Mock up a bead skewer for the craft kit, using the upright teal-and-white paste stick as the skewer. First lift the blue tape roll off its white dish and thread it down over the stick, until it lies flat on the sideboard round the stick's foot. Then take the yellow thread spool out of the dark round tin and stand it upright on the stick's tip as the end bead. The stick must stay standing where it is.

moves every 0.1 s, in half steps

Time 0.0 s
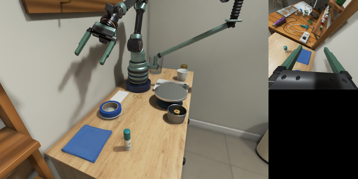C530 R456531365466555424407466516080

hold
R503508504501500498500
R508524511505500496500
R515548523511502492500
R525572535519502485466
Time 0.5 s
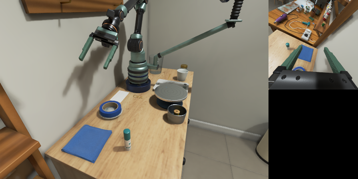C530 R459538369468561427406469515080

R532588546527506478500
R536598552532508474500
R535602554537510472500
R535604554542510472500
R533604553541512474500
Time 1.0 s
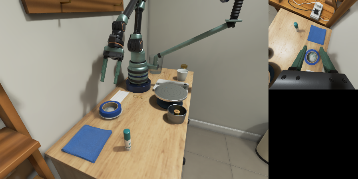C530 R468565382482587454402488516046

R531604550539512477500
R527602543534510482500
R521600533528508485500
R513590523516506490500
R507574513506502497500
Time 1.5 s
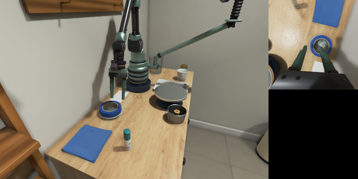C530 R473592391492597477403497522046

R503554506
R504536502
R500520500
hold
R500500500
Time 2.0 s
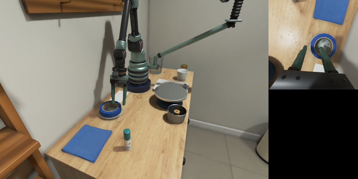C530 R474599392492597477403497522046

hold
hold
R500508496
R500520491
R499530493
R500536496
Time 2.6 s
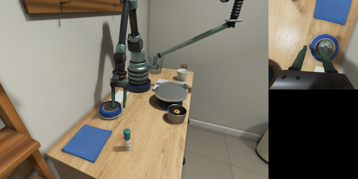C530 R474604390492597477403497522046

R501532498
R501522498
R500512500
hold
hold
R500500500500500500468
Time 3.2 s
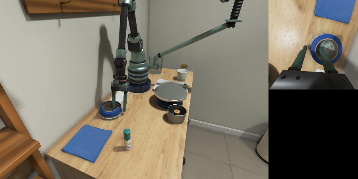C530 R474608390492597477403497522046

hold
hold
hold
hold
hold
R500486500500500500496
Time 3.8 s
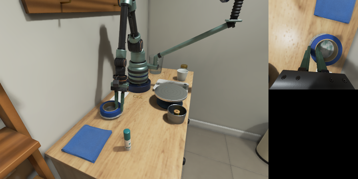C530 R474608390492597477402497522017

R499468497
R498446490500498500500
R500428482500496500500
R504422462500494500500
R507426443500492500500
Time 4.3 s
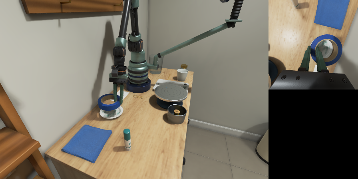C530 R474593386492597477402497520017

R514438426500488500500
R524450415500486500500
R534464409500484500500
R539474408498484499500
R545482409497482501500
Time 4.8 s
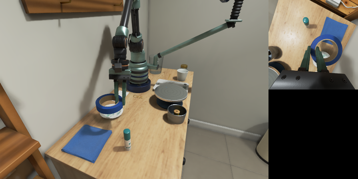C530 R481580364495597477400497507017

R551488410497482501500
R556496419498484499500
R556504427500486500500
R549510440498488499500
R541512456498490499500
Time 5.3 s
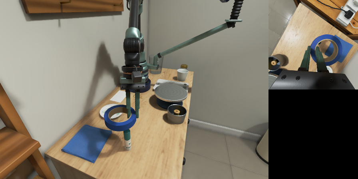C530 R494580343499597477400497492017

R527514474498494499500
R514516487500496500500
R507510495
hold
hold
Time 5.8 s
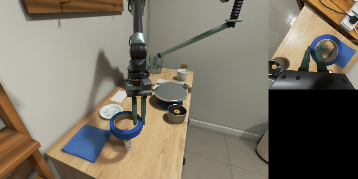C530 R499583339500597476401497489017

R497500501
hold
hold
hold
R497500501
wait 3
R503512499
R507530499
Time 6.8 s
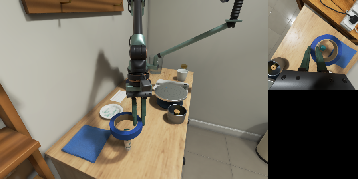C530 R499585339500597476401497489017

R506554501500498500500
R503568499
R501572498
R500566500
R499556502
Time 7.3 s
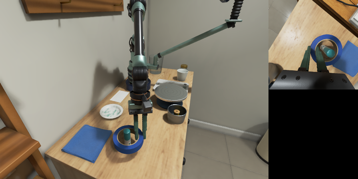C530 R500603339500597476401497488017

R499548502
R498538499
R498530499
R498520499
R500512500
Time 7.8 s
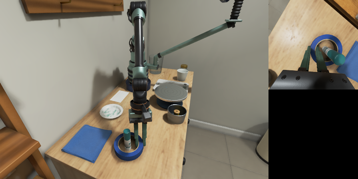C530 R500611339500597476401497488017

R500506500
hold
hold
R497500501500500500510
hold
hold
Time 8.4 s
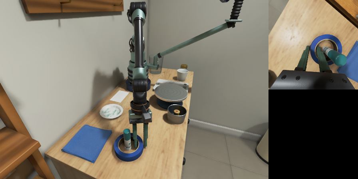C530 R499612339500597476401497488027

hold
R500500500
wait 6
R501484503
R505466507500498500500
R519444515500496500500
R536430521498492499500
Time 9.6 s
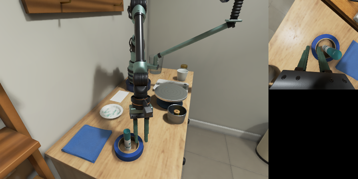C530 R501605341500597476401497487027

R562436532496484500500
R583452543493478501500
R593468551488476498500
R594480558481476497510
R593488564480476494500
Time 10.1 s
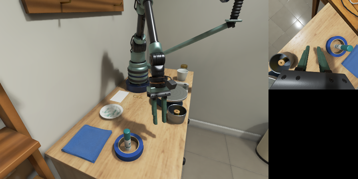C530 R522593352506594467405495469027

R590492569480474494500
R585498576483474493500
R577502578485476494500
R562510572491478495500
R546514560496482498500
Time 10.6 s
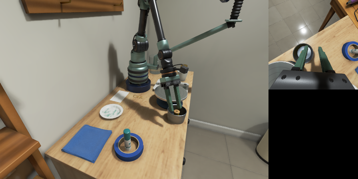C530 R541593371519588456414493449037

R530518542500488500500
R517518524
R507512513
R504504505500500500500
hold
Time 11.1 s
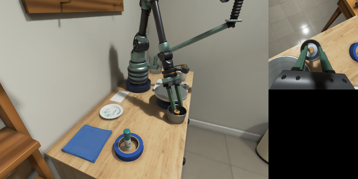C530 R545596377522587457417494445037

R502500501500500500500
hold
R504508502
R505520503500498500500
R503528504
R501532503
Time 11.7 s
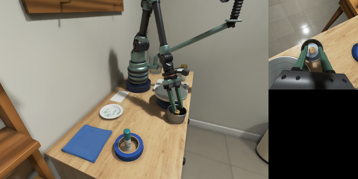C530 R546600378523587457417494444037

R502530501
R502522501
R500514500
R500510500
hold
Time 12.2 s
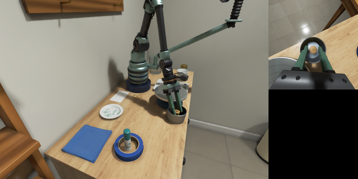C530 R546605378523587457418494444037

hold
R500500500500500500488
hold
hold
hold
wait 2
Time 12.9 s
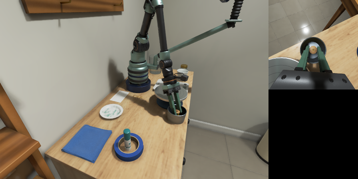C530 R546605378523587457418494444027

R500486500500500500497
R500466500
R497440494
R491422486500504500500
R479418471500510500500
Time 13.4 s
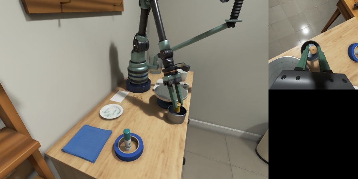C530 R545591376522587456416494446028

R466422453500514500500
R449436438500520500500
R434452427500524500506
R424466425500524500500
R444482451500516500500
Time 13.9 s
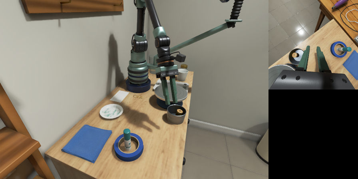C530 R530577360513588454408494462024

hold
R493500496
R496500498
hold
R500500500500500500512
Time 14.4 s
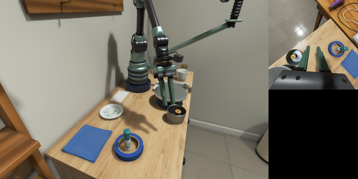C530 R529577359512588453407494463024

R508500506501494503500
R519502515505484507500
R531506527510472512500
R538512535513460518500
R541514539516452522500
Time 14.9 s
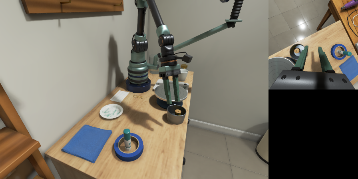C530 R535579365513592463420488442036

R538516540518450521500
R534520538518450521500
R533524537518450518500
R532530539518450518500
R529536540519450516500
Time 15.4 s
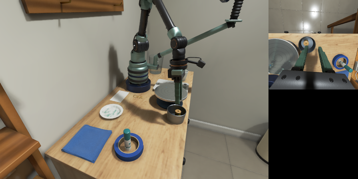C530 R543584374508598483453488412036

R524542533516458513500
R517548524510472507500
R511542514504484505500
R505532507
R501518503
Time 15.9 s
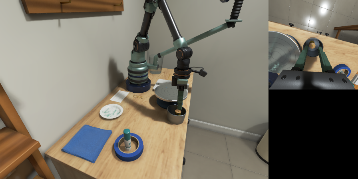C530 R547596380504600493476494403036

R499508502
hold
hold
R501508498
R500520500500500500500
R500528500
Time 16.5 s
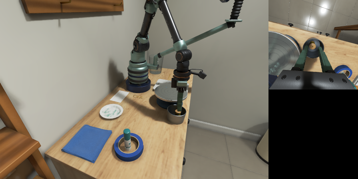C530 R547598380504600492476494403036

R500530500
R500526500
R500522500
R500516500
R500510500
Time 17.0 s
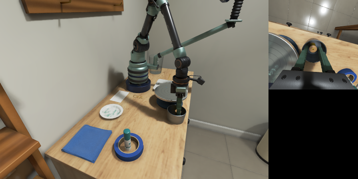C530 R547605380504600493476494403036

hold
hold
R500500500500500500488
hold
hold
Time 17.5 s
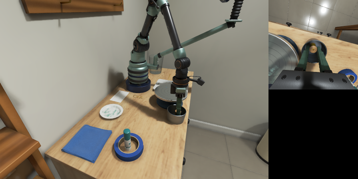C530 R547605380504600492476494403027

hold
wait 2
R500484500
R500464500
R497438494500502500500
R491420486500504500500
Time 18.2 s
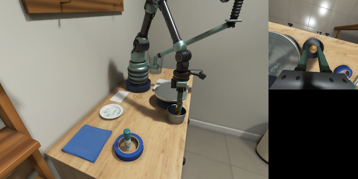C530 R547595379504600492475493403027

R478416468500510500500
R462422451500516500500
R447438437500522500500
R436454428502524501500
R426468426502524501500
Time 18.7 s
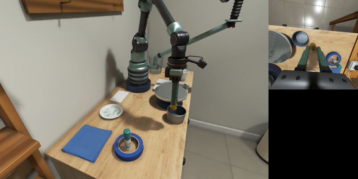C530 R536579366503600492461494408027

R420478429500526500500
R415486433498526499500
R412490436498524499500
R407494440500524500500
R403498448500524500500
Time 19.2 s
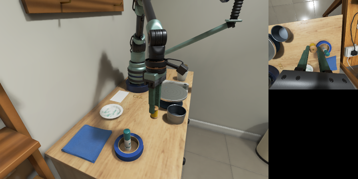C530 R510575347501600492439494421027

R404502455498524499500
R408506459498522499500
R420510467500518500500
R435512478500514500500
R457514487498510499500
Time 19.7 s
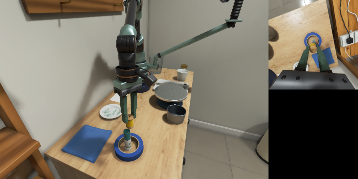C530 R489577338499600492426494433027

R475516492
hold
R496502498500500500500
hold
hold
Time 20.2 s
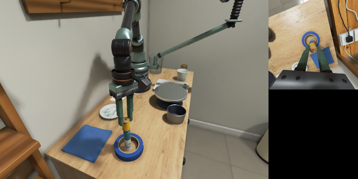C530 R487579338499600492425494434027

R501504503
R503508504
R501510503
R501510503
R500510500
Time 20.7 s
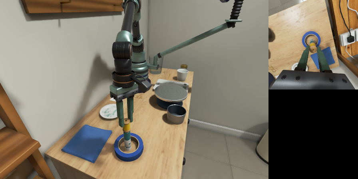C530 R487581338499600492425494434027

R500506500
R500504500
hold
R500502500
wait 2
R500500500500500500523
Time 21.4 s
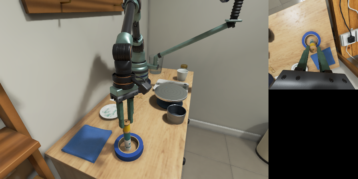C530 R487582338499600492425494434027

hold
hold
hold
R500498500500500500530
R500492500
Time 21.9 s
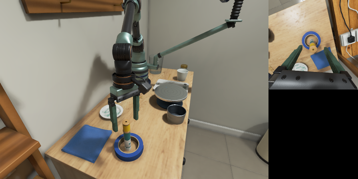C530 R487582338499600492425494434080

R501482503
R501464503
R501448503
R500432504496500500500
R500422504493500501500
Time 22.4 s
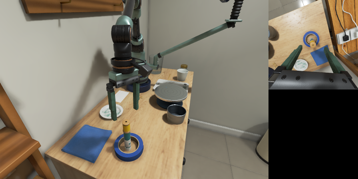C530 R487568339499599489425492434080

R500422504490500502500
R501432503490500502500
R501452503493500501500
R500470500
R500486500
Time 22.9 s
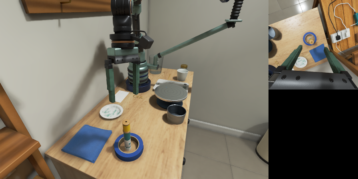C530 R487554340498599483425488435080

hold
hold
hold
hold
hold
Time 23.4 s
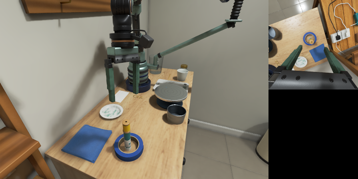C530 R487554340498599483425488435080

hold
hold
hold
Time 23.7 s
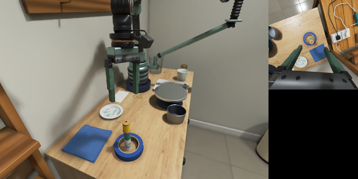C530 R487554340498599483425488435080

hold
hold
hold
hold
hold
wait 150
done
